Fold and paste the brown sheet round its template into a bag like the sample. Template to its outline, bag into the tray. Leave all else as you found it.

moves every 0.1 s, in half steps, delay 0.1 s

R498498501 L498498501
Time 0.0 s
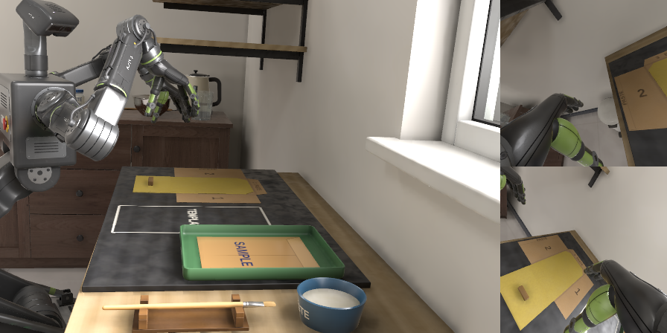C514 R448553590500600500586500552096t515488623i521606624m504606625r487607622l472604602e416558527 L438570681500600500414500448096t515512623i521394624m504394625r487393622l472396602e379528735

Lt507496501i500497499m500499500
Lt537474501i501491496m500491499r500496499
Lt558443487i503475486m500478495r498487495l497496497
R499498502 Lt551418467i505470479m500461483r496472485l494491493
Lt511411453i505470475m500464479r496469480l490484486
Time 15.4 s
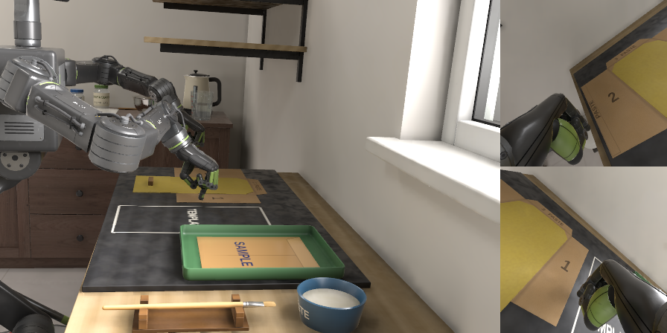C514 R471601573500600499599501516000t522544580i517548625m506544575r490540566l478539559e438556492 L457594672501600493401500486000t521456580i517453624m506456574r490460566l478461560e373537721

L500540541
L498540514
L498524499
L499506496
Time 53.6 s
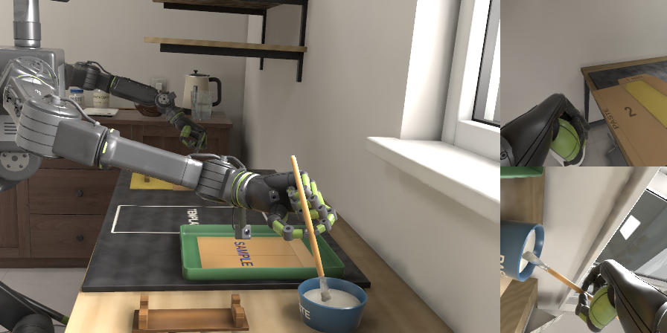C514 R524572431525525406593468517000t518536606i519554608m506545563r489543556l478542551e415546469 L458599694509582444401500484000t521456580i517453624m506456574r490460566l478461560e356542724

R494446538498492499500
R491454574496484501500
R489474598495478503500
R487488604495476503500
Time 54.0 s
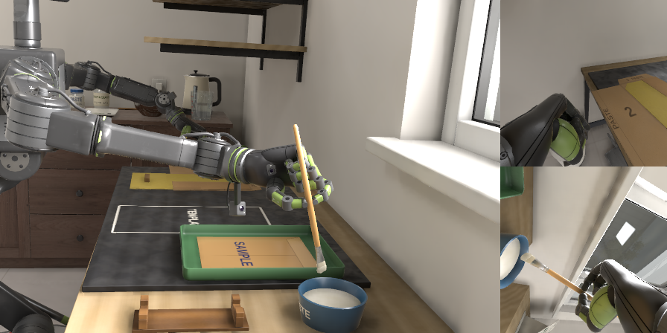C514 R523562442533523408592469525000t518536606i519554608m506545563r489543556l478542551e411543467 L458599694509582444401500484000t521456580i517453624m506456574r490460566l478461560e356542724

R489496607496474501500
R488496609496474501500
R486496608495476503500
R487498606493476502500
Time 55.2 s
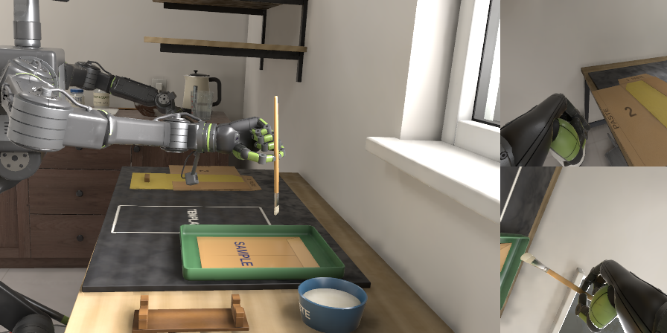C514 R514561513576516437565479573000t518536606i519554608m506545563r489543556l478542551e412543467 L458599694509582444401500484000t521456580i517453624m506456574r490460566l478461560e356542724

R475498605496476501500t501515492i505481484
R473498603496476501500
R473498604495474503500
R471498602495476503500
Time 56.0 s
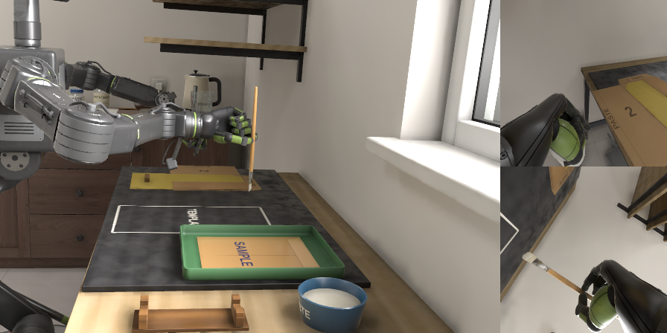C514 R503561560593515467535487593000t518536606i519554608m506545563r489543556l478542551e427550478 L458599694509582444401500484000t521456580i517453624m506456574r490460566l478461560e356542724

R462498598496476501500
R460498599495476503500
R460498599495478503500e546508560
R460498599495478503500e545504564
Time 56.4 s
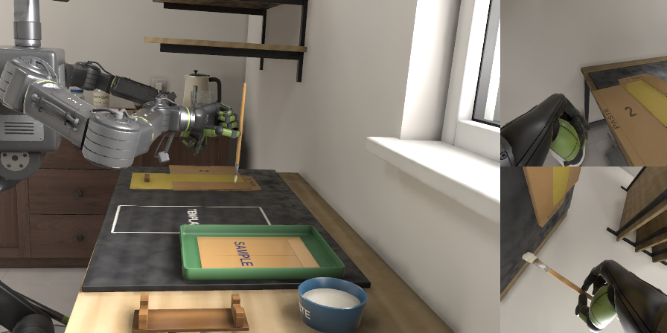C514 R495561582597516483518491598000t518536606i519554608m506545563r489543556l478542551e436553488 L458599694509582444401500484000t521456580i517453624m506456574r490460566l478461560e356542724

R460498599496476501500e541504566
R458500597496476501500
R457500594497476503500
R456498596497478503500
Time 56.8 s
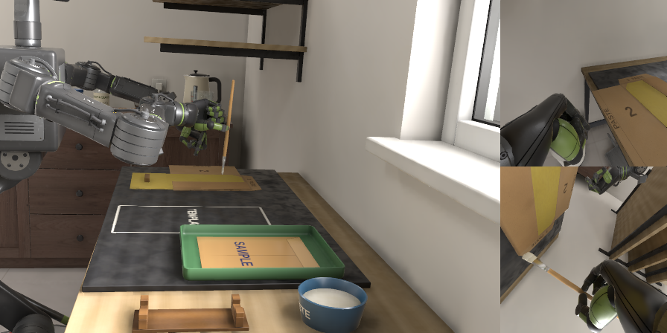C514 R486561604599517500501495600000t518536606i519554608m506545563r489543556l478542551e445555502 L458599694509582444401500484000t521456580i517453624m506456574r490460566l478461560e356542724

R455498594496478501500e529496578
R450498595496478501500
R451498593495478503500
R449500592495478503500
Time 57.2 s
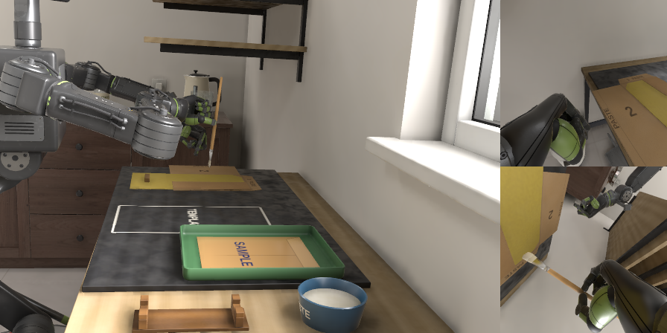C514 R477561623598518513487498599000t518536606i519554608m506545563r489543556l478542551e452555519 L458599694509582443401500484000t521456580i517453624m506456574r490460566l478461560e356542724

R449498592498478501500
R450498590498478501500t500515493i505481483e508488579
R448498590495478503500 Le502494501
R448500590495478503500
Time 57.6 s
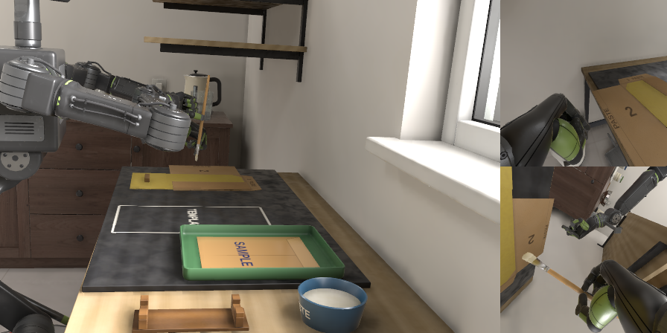C514 R465561647593520529470501595000t518536606i519554608m506545563r489543556l478542551e454554536 L458599694509582443401500484000t521456580i517453624m506456574r490460566l478461560e356542724

R448508588495478503500
R451520584496478501500
R456544573498480501500
R462562558498486501500
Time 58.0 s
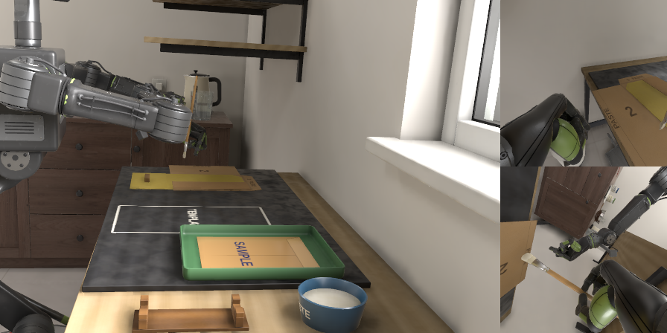C514 R454565667587523543455504589000t518536606i519554608m506545563r489543556l478542551e453553553 L458599694509582444401500484000t521456580i517453624m506456574r490460566l478461560e356541724

R475546531500492500500
hold
R499500496
hold
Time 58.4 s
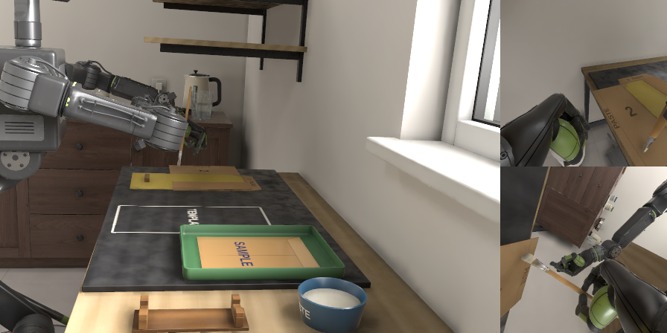C514 R450573673585523547451504587000t518536606i519554608m506545563r489543556l478542551e450559559 L458599694509582443401500484000t521456580i517453624m506456574r490460566l478461560e356541724

hold
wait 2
R499498496
hold
hold
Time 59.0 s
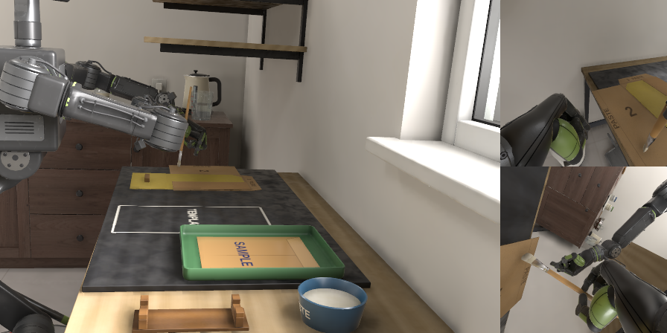C514 R450573673585523547451504587000t518536606i519554608m506545563r489543556l478542551e450559559 L458599694509582443401500484000t521456580i517453624m506456574r490460566l478461560e356541724

hold
R493500511500498500500
R485500525500496500500
R481502532500494500500
R482504528
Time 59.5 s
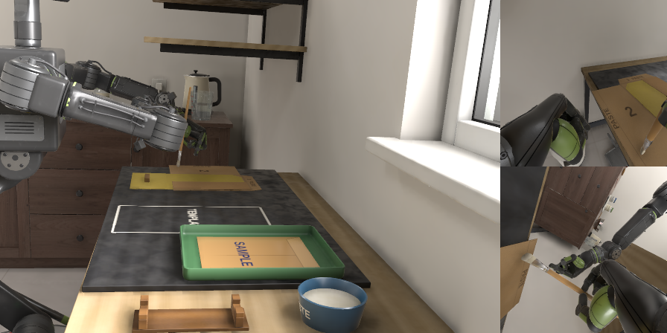C514 R449573675584524548450504586000t518536606i519554608m506545563r489543556l478542551e449559561 L458599694509582444401500484000t521456580i517453624m506456574r490460566l478461560e356541724

R489506518500498500500
R495506505500498500500
hold
hold
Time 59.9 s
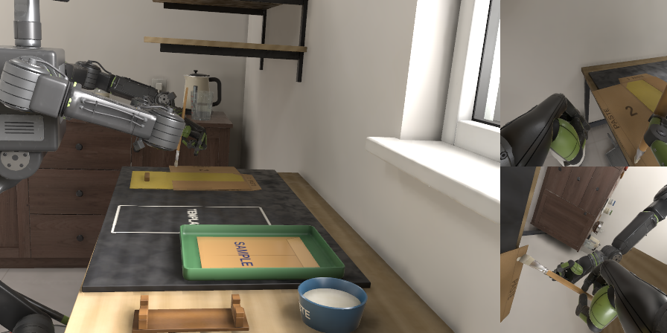C514 R446574680583524550448505585000t517536606i519554608m506545563r489543556l478542551e448560565 L458599694509582443401500484000t521456580i517453624m506456574r490460566l478461560e356541724

hold
hold
R516502502500502500500e501492504
R533500507500506500500
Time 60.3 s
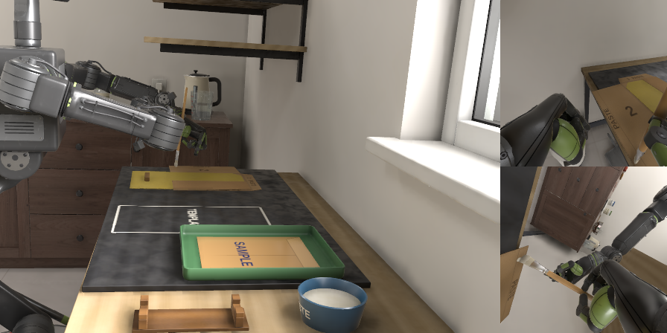C514 R446574680583524550447504585000t517536606i519554608m506545563r489543556l478542551e448560565 L458599694509582443401500484000t521456580i517453624m506456574r490460566l478461560e356541724

R544498505500506500500
R544496505500506500500
R543496503500506500500
R540496504501506498500
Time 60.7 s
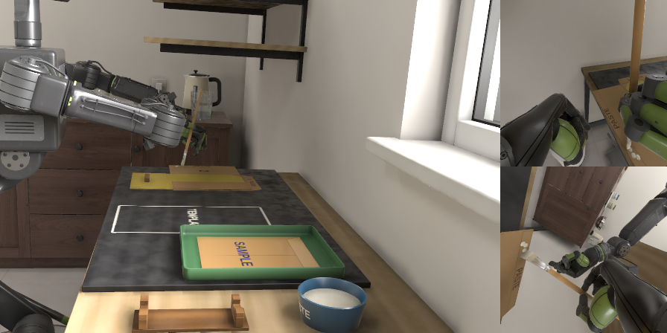C514 R456575682585524546451505587000t516536606i519554608m506545563r489543556l478542551e448558565 L458599694509582443401500484000t521456580i517453624m506456574r490460566l478461560e356541724

R540496504501506498500
R540496504500506500500
R540498504502506501500
R541498502502506499500i505481482
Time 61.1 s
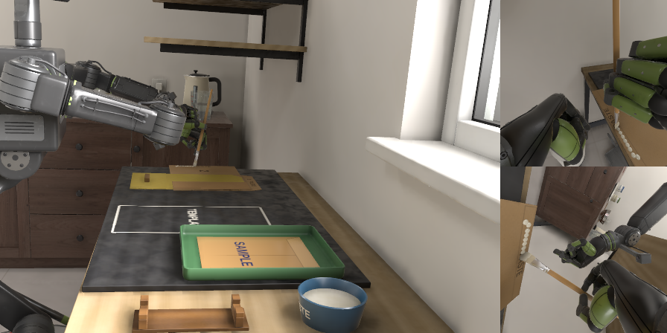C514 R464575683587524543455505589000t516536606i519554608m506545563r489543556l478542551e448557566 L458599694509582443401500484000t521456580i517453624m506456574r490460566l478461560e356541724

R541496502501506498500
R540496504
R540496504500504500500
R543496503500506500500
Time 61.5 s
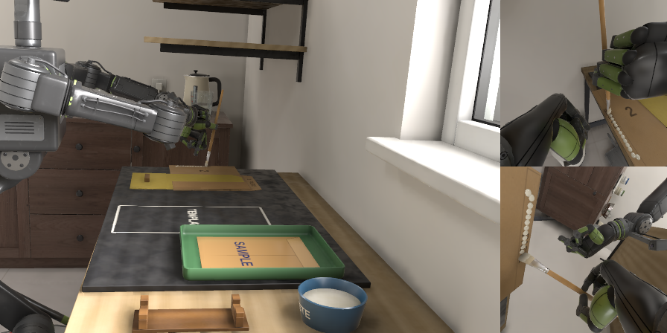C514 R474575685589524539459505591000t516536606i519554608m506545563r489543556l478542551e448556568 L458599694509582444401500484000t521456580i517453624m506456574r490460566l478461560e356541724

R540496504500506500500
R540498504500504500500
R540498504500504500500
R541498502502506499500t502515494e495488519
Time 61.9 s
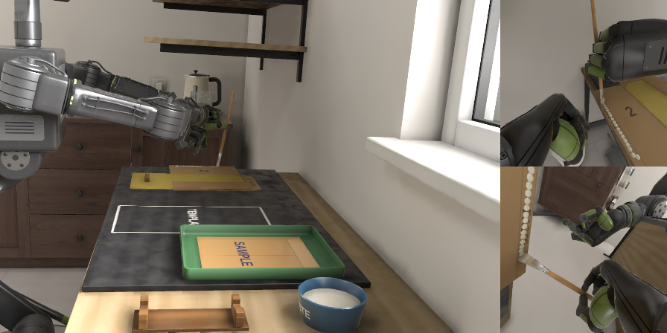C514 R484575686590524535462505593000t516536606i519554608m506545563r489543556l478542551e447555570 L458599694509582444401500484000t521456580i517453624m506456574r490460566l478461560e356541724

R540496504502506499500e493488519
R540496504500504500500e492488523
R541496502500504500500e491492520
R539494502500504500500e490492522
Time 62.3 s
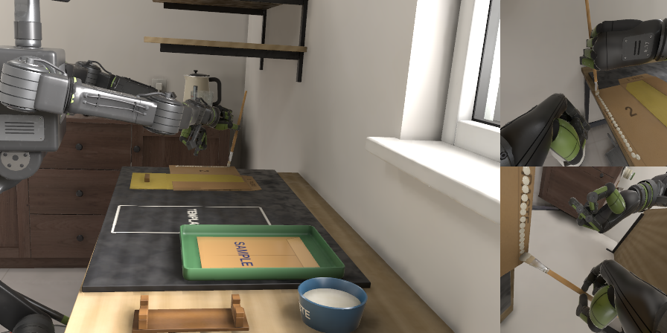C514 R493575688592524532466505594000t516536607i519554608m506545563r489543556l478542551e446552574 L458599694509582444401500484000t521456580i517453624m506456574r490460566l478461560e356542724

R529484499500504500500
R519466492
R511440472502504499500
R510426447502508499500
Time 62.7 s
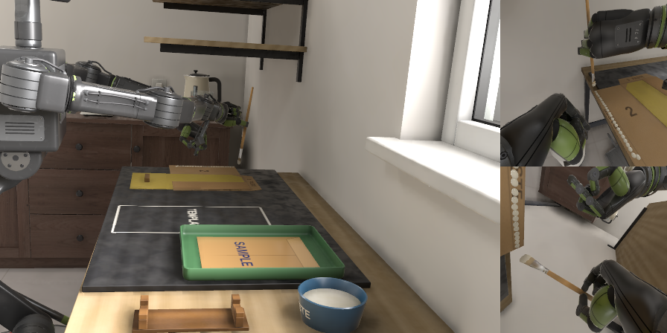C514 R499570687593524530469505595000t517536607i519554608m506545563r489543556l478542551e446549576 L458599694509582443401500484000t521456580i517453624m506456574r490460566l478461560e356542724

R508444422502514499500
R508472405504520499500
R510490397505522497500e522514423
R513496396505520497500
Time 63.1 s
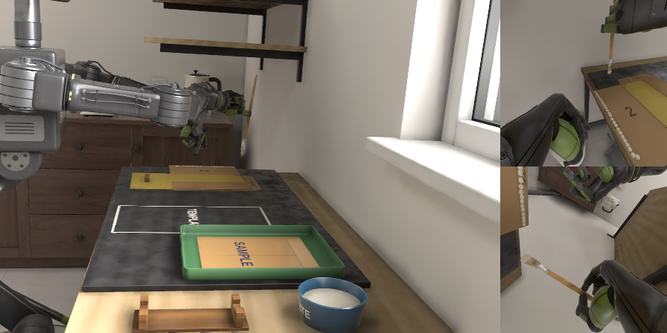C514 R501560670596522520479502598000t517536607i519554608m506545563r489543556l478542551e452545563 L458599694509582443401500484000t521456580i517453624m506456574r490460566l478461560e356542724

R513500396505520497500
R513500396505520497500
R511498395505520497500
R511498395505520497500e502506430
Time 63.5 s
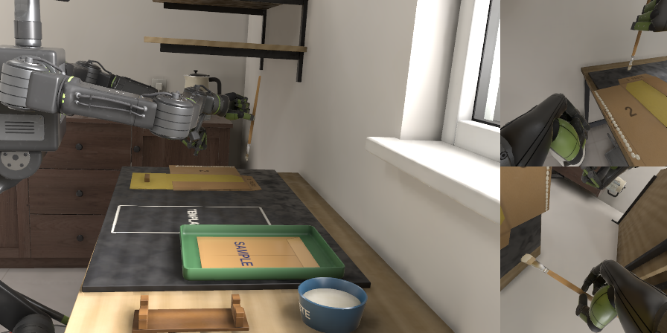C514 R505560647598520507493499600000t517536607i519554608m506545563r489543556l478542551e455549545 L458599694509582443401500484000t521456580i517453624m506456574r490460566l478461560e356541724

R511498395502520499500e498506429
R513496396502520499500e493508430
R511498393505522497500e490510429
R511498395505522497500e487508432
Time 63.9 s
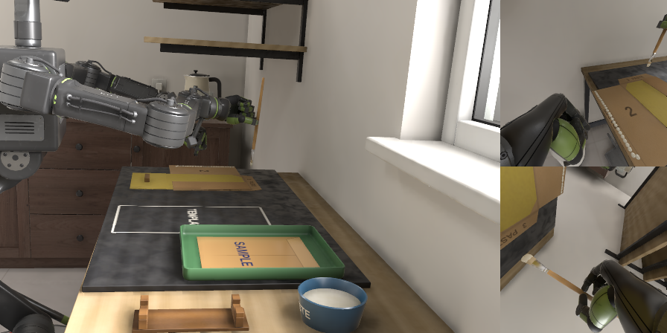C514 R507560624598518493508496600000t517536607i519554608m506545563r489543556l478542551e454551529 L458599694509582443401500484000t521456580i517453624m506456574r490460566l478461560e356541724

R511500395505520497500e484506436
R511498395505520497500
R509498395503522497500
R509498395505522497500
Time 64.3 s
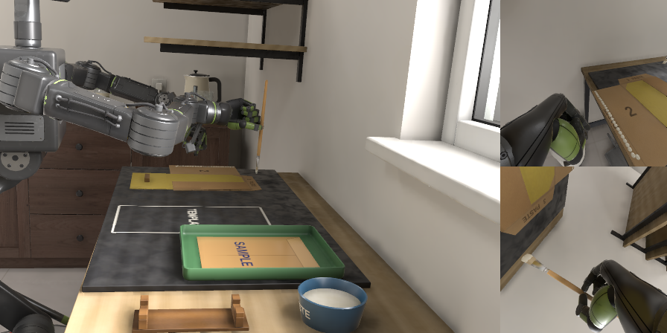C514 R510560601596517479523492597000t517536607i519554608m506545563r489543556l478542551e450552513 L458599694509582443401500484000t521456580i517453624m506456574r490460566l478461560e356542724

R511496395505520497500
R511498395504520499500e469492436
R509498395504520499500e467488438
R508498397503520497500e465492443
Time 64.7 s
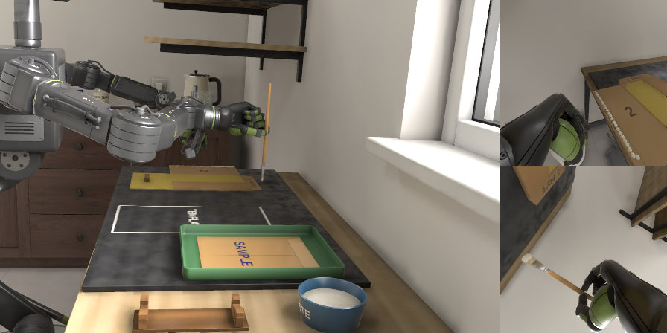C514 R512560581593517467535489593000t517536607i519554608m506545563r489543556l478542551e444553499 L458599694509582443401500484000t521456580i517453624m506456574r490460566l478461560e356542724

R509498395503520497500t503515493e461494444
R509498395505520497500e460492448
R509498395505522497500e461490453
R508498397505522497500e460488454
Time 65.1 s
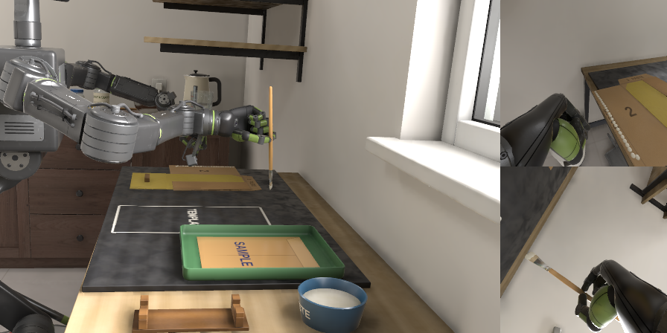C514 R514560555586516452550485585000t518536607i519553608m506545563r489543556l478542551e435551487 L458599694509582443401500484000t521456580i517453624m506456574r490460566l478461560e356542724

R508498397505520497500
R506498396504520499500
R507498394502522499500
R507498394503522497500
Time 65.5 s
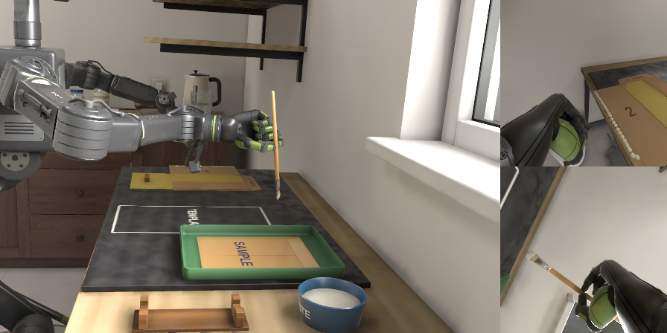C514 R516560535579517442561482577000t518536607i519553608m506545563r489543556l478542551e426548477 L458599694509582444401500484000t521456580i517453624m506456574r490460566l478461560e356542724

R509498395505520497500
R506498396505520497500
R507498394505522497500
R506498396505522497500
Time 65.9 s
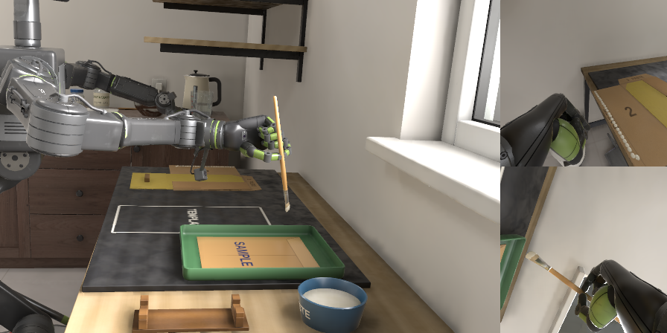C514 R518560512570518430572479566000t518536607i519553608m506545563r489543556l478542551e418545471 L458599694509582444401500484000t521456580i517453624m506456574r490460566l478461560e356542724

R506498396505520497500
R506498396505520497500
R507498394503520497500
R506498396503520497500
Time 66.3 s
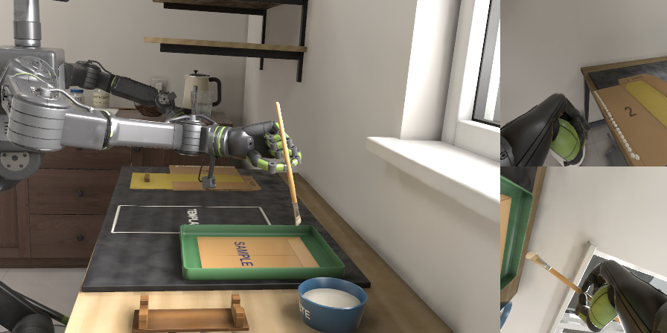C514 R520560486557519420582474552000t518536607i519553608m506545563r489543556l478542551e412543467 L458599694509582444401500484000t521456580i517453624m506456574r490460566l478461560e356542724

R506498398505522497500
R506498396505522497500
R506498396505520497500
R506498396505520497500
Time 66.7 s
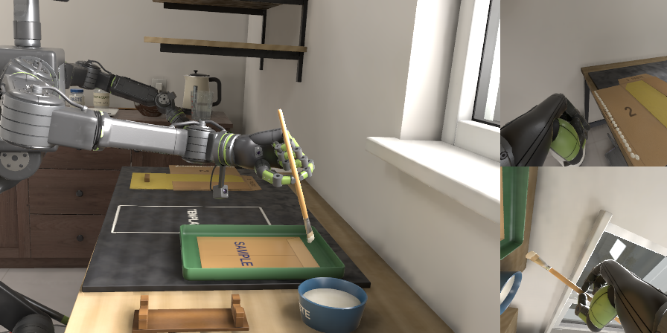C514 R521561463544521413588471537000t518536607i519553608m506545563r489543556l478542551e409542466 L458599694509582444401500484000t521456580i517453624m506456574r490460566l478461560e356542724

R506498396505522497500e510496503
R505504400505522497500
R506520406505520497500
R505540417502516499500
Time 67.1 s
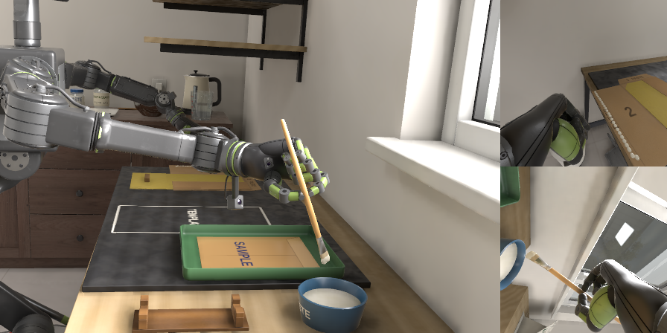C514 R523562441530524408592468522000t518536607i519553608m506545563r489543556l478542551e410542467 L458599694509582444401500484000t521456580i517453624m506456574r490460566l478461560e356541724

R502530451
R498510485500502500500
hold
hold
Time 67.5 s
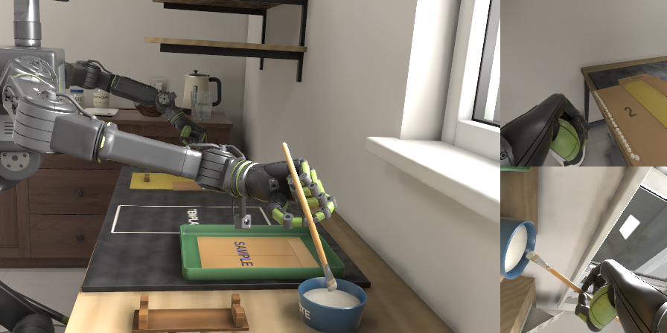C514 R523568432525525406593468516000t518536607i519553608m506545563r489543556l478542551e413544468 L458599694509582444401500484000t521456580i517453624m506456574r490460566l478461560e356542724

hold
Rt501515492i505482483
R498496501
R497496503
hold
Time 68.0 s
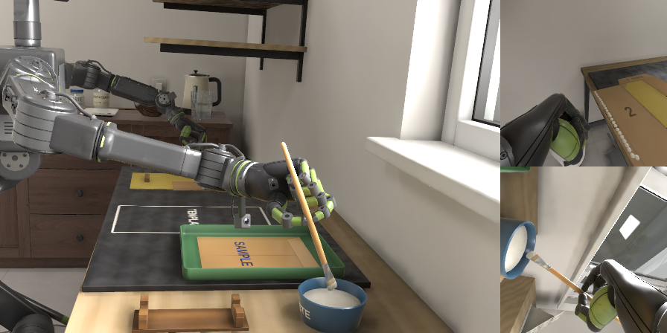C514 R523568432525525406593468516000t518536607i519553608m506545563r489543556l478542551e413544468 L458599694509582444401500484000t521456580i517453624m506456574r490460566l478461560e356542724

hold
hold
R496510501
R492522500500498500500
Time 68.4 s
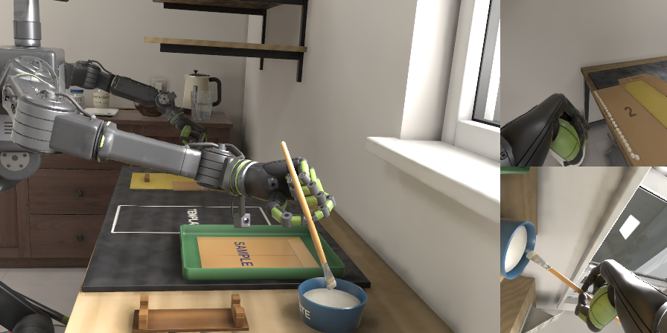C514 R523568432525525406593468516000t518536606i519553608m506545563r489543556l478542551e413544468 L458599694509582444401500484000t521456580i517453624m506456574r490460566l478461560e356542724

R494520498
R496510499
R498506501
hold
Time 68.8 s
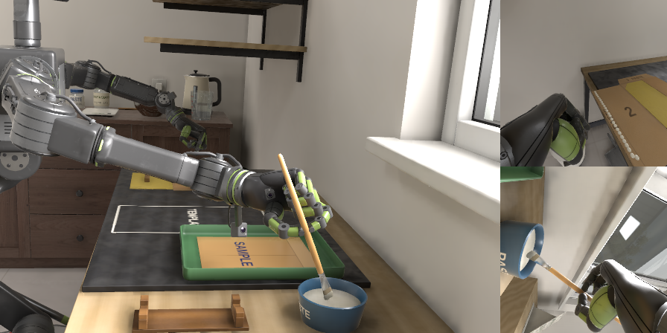C514 R522572432526525407593468517000t518536606i519553608m506545563r489543556l478542551e413545468 L458599694509582444401500484000t521456580i517453624m506456574r490460566l478461560e356542724

hold
hold
R498498499
R498500499
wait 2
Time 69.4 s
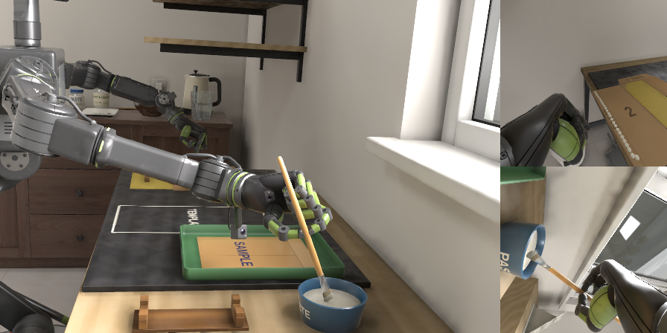C514 R522573432525525407593468517000t518536606i519553608m506545563r489543556l478542551e413545468 L458599694509582444401500484000t521456580i517453624m506456574r490460566l478461560e356542724

hold
R498498501
R498500501
hold
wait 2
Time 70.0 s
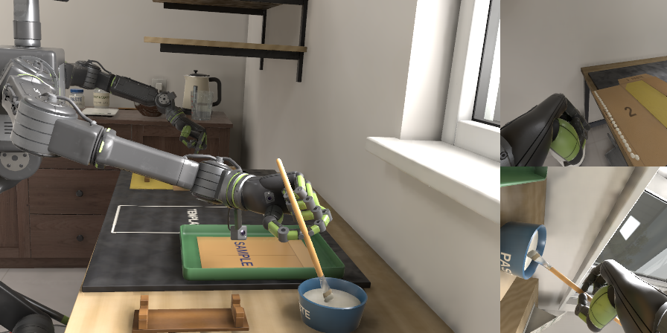C514 R522573432525525407593468517000t518536606i519553608m506545563r489543556l478542551e413545468 L458599694509582444401500484000t521456580i517453624m506456574r490460566l478461560e356542724

R498500499
R498502499
R498502501
Rt500515493
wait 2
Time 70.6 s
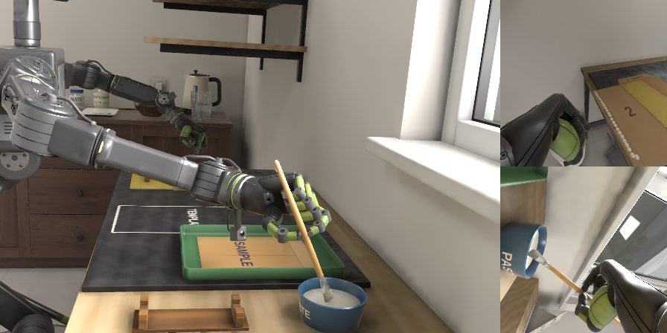C514 R522573432525525406593468517000t518536606i519553608m506545563r489543556l478542551e413545468 L458599694509582444401500484000t521456580i517453624m506456574r490460566l478461560e356542724

R499470502
R498444508
R496440538498492499500
R494456577496484501500
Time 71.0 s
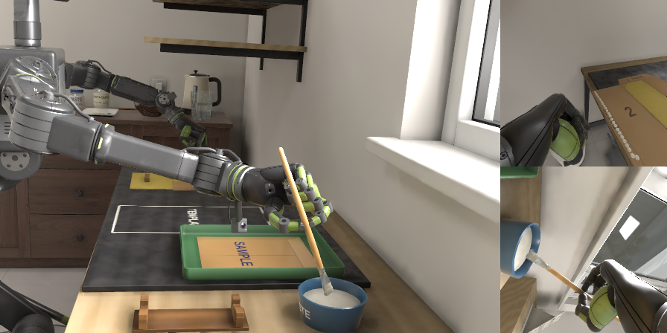C514 R522568432525525407593468517000t518536607i519553608m506545563r489543556l478542551e412544468 L458599694509582444401500484000t521456580i517453624m506456574r490460566l478461560e356542724

R493474599495478503500
R494488608495478503500
R494496608495478503500
R496496611495476505500
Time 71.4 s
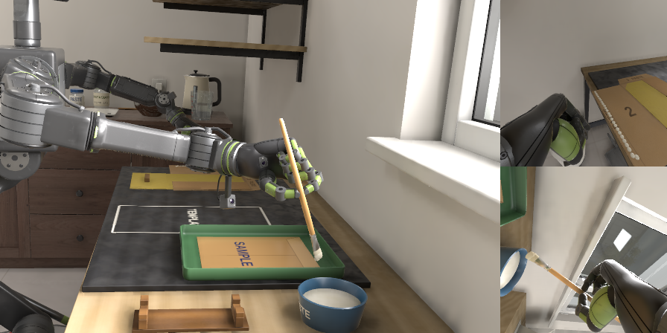C514 R521562452538522410590470531000t518536607i519553608m506545563r489543556l478542551e408541466 L458599694509582444401500484000t521456580i517453624m506456574r490460566l478461560e356542724

R494496608495476505500
R494498608495478503500
R494498608495478503500
R496496609495478503500e522502510
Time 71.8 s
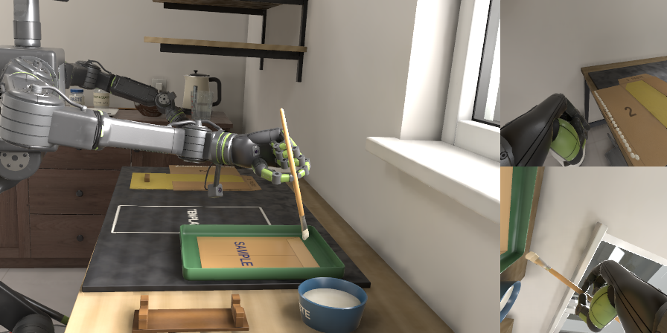C514 R521562476553520417584474548000t518536607i519553608m506545563r489543556l478542551e409542466 L458599694509582444401500484000t521456580i517453624m506456574r490460566l478461560e356542724

R495496606495478503500
R495496606495476503500
R494498608495476505500
R494496608495478503500
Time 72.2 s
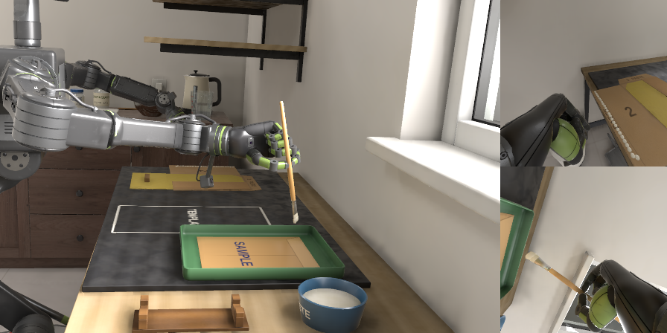C514 R520561500566518427575478562000t518536607i519553608m506545563r489543556l478542551e414543469 L458599694509582444401500484000t521456580i517453624m506456574r490460566l478461560e356541724

R494496608495478503500
R494498608495478503500
R495496606495478503500e541510531
R493496606495478503500e543506534
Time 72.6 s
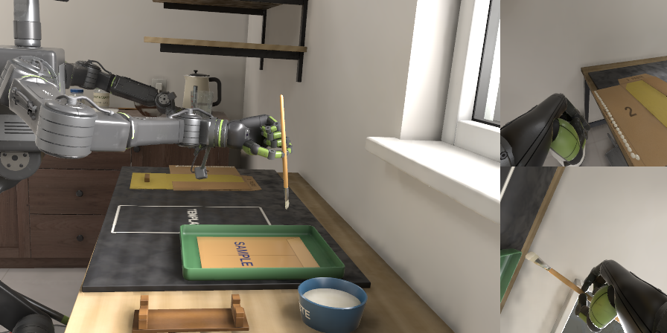C514 R520561521575517437566483573000t518536607i519553608m506545563r489543556l478542551e422547474 L458599694509582444401500484000t521456580i517453624m506456574r490460566l478461560e356541724

R493498606495478503500
R493500606497478503500
R493496606497478503500
R493496606495478503500 L500498494501500498500
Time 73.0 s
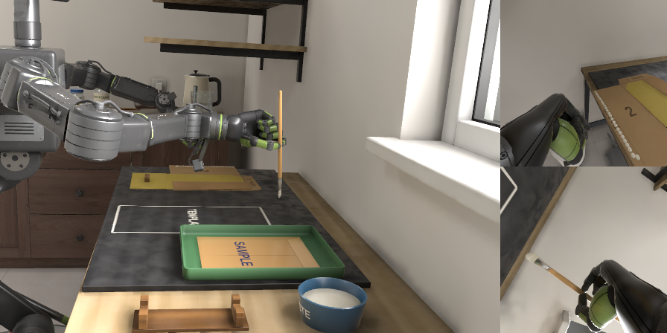C514 R519561548585517451551487585000t518536607i519553608m506545563r489543556l478542551e431549482 L458599694509582444401500484000t521456580i517453624m506456574r490460566l478461560e356542724

R493498606495478503500e543502550 L500496469507498489500
R492498601495478503500 L499494442513498481500
R492498587497482503500 L499490434514498479500
R493498573497484503500 L499492440513500481500
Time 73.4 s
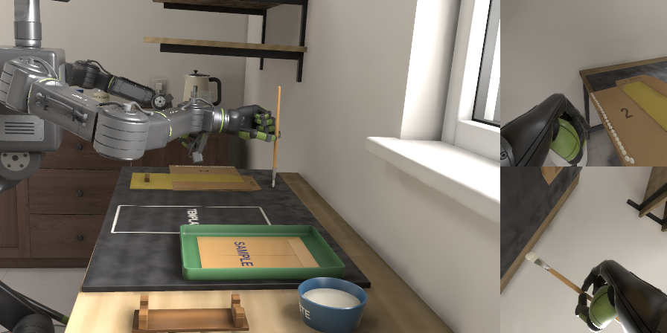C514 R518560569591517463539491592000t518536607i519553608m506545563r489543556l478542551e440550493 L459599690514583447402505483000t521456580i517453624m506456574r490460566l478461560e355541724

R494498569498484501500 L500492446511500482500
R496498571498484501500 L500494446510500484500
R493498573497486503500e525496548 L500494444513498483500
R492498577497484503500e524490550 L500496444513498483500e505542495
